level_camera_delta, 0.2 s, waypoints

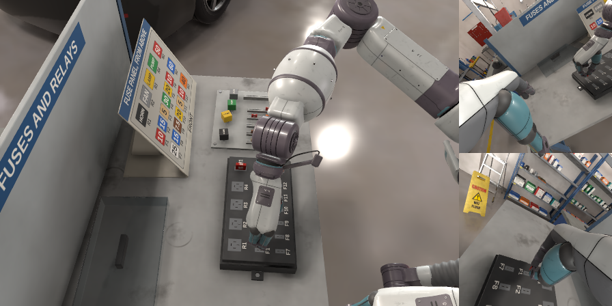R 87 815 404, -3 100 -9, -30 -10 -95, 0, tips 21 48 152, 25 69 154, 9 56 79. L 245 617 154, 0 100 0, 100 0 -4, 119, tips 22 14 152, 30 -130 154, 6 -130 154. Camera 905, 1 77 63, 100 -1 0

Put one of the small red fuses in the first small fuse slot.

R500515497499500500500t501507498i501493498m500500500 L500500500
